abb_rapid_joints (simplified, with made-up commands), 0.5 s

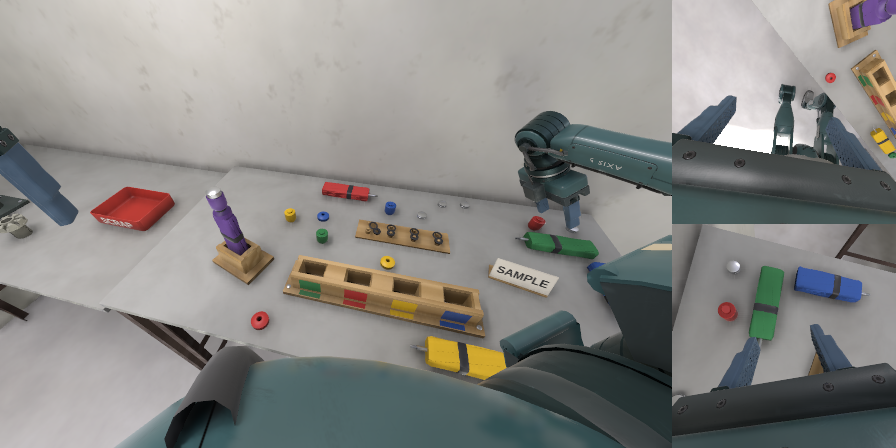R joints 90 89 -98 94 -118 106 -77, 299 -631 135, -34 -47 -81, -94 24 26, 62. L joints 140 50 -110 112 126 -98 59, 358 212 349, 0 0 -100, 0 -100 0, 110. Torso joints 352. Base. Head -21 45. Camera 105 -29 502, 66 -25 -71, -36 -93 0
T_ROB_R: MoveAbsJ [90.0,89.5,-97.6,94.4,-117.9,105.8,-77.2], v10, fine, tool0;
T_ROB_R: g_MoveTo 62.4;
T_ROB_L: MoveAbsJ [140.4,50.5,-109.7,112.1,126.1,-97.7,58.6], v10, fine, tool0;
T_ROB_L: g_MoveTo 110.0;
Set_torso [351.5];
Set_base [0.0,0.0,0.0];
Set_head [-21.1,45.0];

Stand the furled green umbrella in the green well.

T_ROB_R: MoveAbsJ [85.4,83.4,-109.1,78.6,-123.5,92.6,-54.0], v200, fine, tool0;
T_ROB_L: MoveAbsJ [140.3,50.5,-109.8,112.1,126.1,-97.7,58.6], v10, fine, tool0;
